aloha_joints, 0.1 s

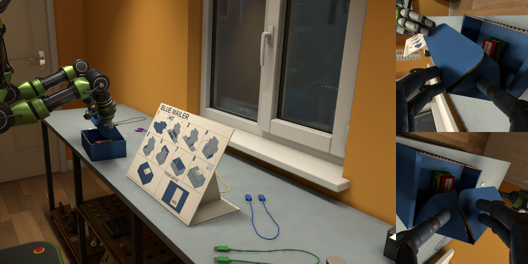R joints 0 -10 123 14 -94 -99, 426 -83 164, 8 80 -59, -38 58 72, 36, tips 0 -25 144, 12 27 146, -12 30 146. L joints 7 -4 116 23 -109 -79, 451 104 171, 16 -86 -48, -9 47 -88, 46, tips 0 29 144, 12 -38 146, -12 -29 146. Torso joints 633. Base. Camera 75 -1503 533, 47 84 -28, 87 -48 2
[0.124, -0.070, 2.018, 0.396, -1.898, -1.370, 0.36, 0.000, 0.029, 0.144, 0.012, -0.038, 0.146, -0.012, -0.029, 0.146, 0.001, -0.180, 2.152, 0.245, -1.646, -1.723, 0.29, 0.000, -0.025, 0.144, 0.012, 0.027, 0.146, -0.012, 0.030, 0.146, 0.633, 0.000, 0.000, 0.000]

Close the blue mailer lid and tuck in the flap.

[0.126, -0.023, 1.937, 0.402, -1.936, -1.552, 0.36, 0.000, 0.030, 0.144, 0.012, -0.036, 0.146, -0.012, -0.029, 0.146, -0.034, -0.226, 2.169, 0.189, -1.562, -1.775, 0.26, 0.000, -0.025, 0.144, 0.012, 0.027, 0.146, -0.012, 0.024, 0.146, 0.633, 0.000, 0.000, 0.000]
